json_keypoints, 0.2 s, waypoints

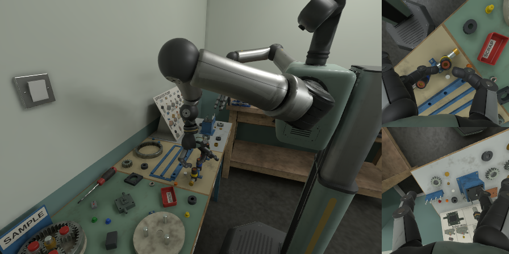R 471 -362 178, 0 -1 -100, 11 99 -1, 124, tips 0 -71 146, 23 102 129, 0 70 147, -23 102 129. L 395 228 83, -22 14 -96, 55 84 0, 23, tips 0 22 129, 23 -103 129, 0 -20 131, -23 -101 131. Base. Camera 120 790 553, 43 -80 -42, -88 -48 3
{"right": {"points": [471.6, -361.3, 298.3, 463.4, -433.6, 178.8, 479.1, -290.6, 177.8], "thumb": [0.0, -71.3, 145.8], "index": [23.0, 102.2, 129.2], "middle": [0.0, 70.2, 147.1], "ring": [-23.0, 102.2, 129.2]}, "left": {"points": [421.5, 210.3, 199.0, 407.0, 245.7, 83.2, 383.2, 209.4, 83.2], "thumb": [0.0, 21.5, 128.7], "index": [23.0, -102.5, 129.1], "middle": [0.0, -19.6, 130.7], "ring": [-23.0, -100.9, 130.7]}, "base": [0.0, 0.0, 0.000]}

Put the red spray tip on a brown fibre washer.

{"right": {"points": [479.4, -365.3, 310.2, 465.9, -427.9, 190.6, 491.6, -303.9, 189.9], "thumb": [0.0, -61.3, 144.8], "index": [23.0, 101.9, 129.0], "middle": [0.0, 59.6, 146.1], "ring": [-23.0, 101.9, 129.0]}, "left": {"points": [433.3, 233.5, 228.9, 415.7, 263.0, 111.9, 402.0, 221.7, 111.6], "thumb": [0.0, 22.0, 128.7], "index": [23.0, -102.4, 129.2], "middle": [0.0, -19.7, 130.7], "ring": [-23.0, -102.8, 128.9]}}
